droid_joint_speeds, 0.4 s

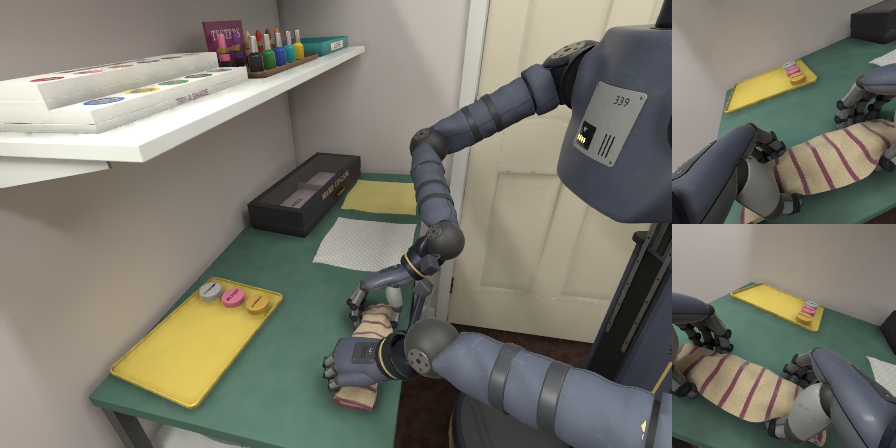R joints 62 9 -103 92 12 -75 125, 510 95 478, 18 33 -93, 96 -27 9, 49, tips 15 14 124, 21 77 125, 4 79 126, -12 81 122, -28 79 109. L joints 34 54 -58 99 49 -35 38, 538 203 478, 0 -32 -95, -97 21 -7, 47, tips 15 -14 125, 21 -75 126, 4 -77 126, -12 -76 122, -28 -77 109. Torso joints 729. Base. Camera 524 623 1021, 8 -86 -50, -100 -6 -6

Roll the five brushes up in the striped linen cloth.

[-0.07, -0.09, -0.09, 0.03, -0.31, -0.30, 0.17, 0.74, 0.001, 0.042, -0.006, 0.000, -0.028, -0.003, 0.000, -0.020, -0.004, 0.000, -0.011, 0.001, 0.000, -0.014, 0.000, -0.22, 0.06, 0.13, 0.10, -0.28, 0.21, 0.22, 0.72, 0.003, -0.051, -0.005, 0.000, 0.020, -0.002, 0.000, 0.019, -0.002, 0.000, 0.017, 0.000, 0.000, 0.010, 0.000, 0.001, 0.000, 0.000, 0.000]
